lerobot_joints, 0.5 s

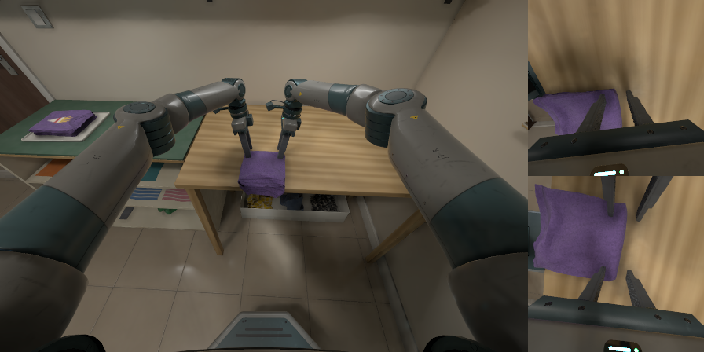R joints 89 8 -108 44 -67 75 -56, 772 -69 21, -8 16 -98, 100 -3 -9, 49. L joints 84 7 -95 40 101 -82 -60, 777 67 21, -9 -16 -98, 100 -3 -9, 49. Torso joints 653. Base. Head 0 48. Camera 136 0 576, 67 0 -75, 0 -100 0
{"right_j1.pos": 89.1, "right_j2.pos": 8.5, "right_j3.pos": -108.3, "right_j4.pos": 44.5, "right_j5.pos": -66.7, "right_j6.pos": 74.9, "right_j7.pos": -55.8, "right_grip.pos": 38, "left_j1.pos": 84.5, "left_j2.pos": 7.2, "left_j3.pos": -94.8, "left_j4.pos": 39.7, "left_j5.pos": 101.1, "left_j6.pos": -81.7, "left_j7.pos": -60.3, "left_grip.pos": 38, "t1.pos": 652.9, "forward.pos": 0.0, "left.pos": 0.0, "turn_left.pos": 0.0, "pan.pos": 0.1, "tilt.pos": 48.0}

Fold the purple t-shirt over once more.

{"right_j1.pos": 89.1, "right_j2.pos": 8.9, "right_j3.pos": -108.4, "right_j4.pos": 45.7, "right_j5.pos": -66.9, "right_j6.pos": 74.6, "right_j7.pos": -55.1, "right_grip.pos": 25, "left_j1.pos": 84.4, "left_j2.pos": 7.6, "left_j3.pos": -94.8, "left_j4.pos": 40.9, "left_j5.pos": 101.0, "left_j6.pos": -81.6, "left_j7.pos": -59.6, "left_grip.pos": 28, "t1.pos": 652.7, "forward.pos": 0.1, "left.pos": 0.0, "turn_left.pos": 0.0, "pan.pos": 0.2, "tilt.pos": 47.9}
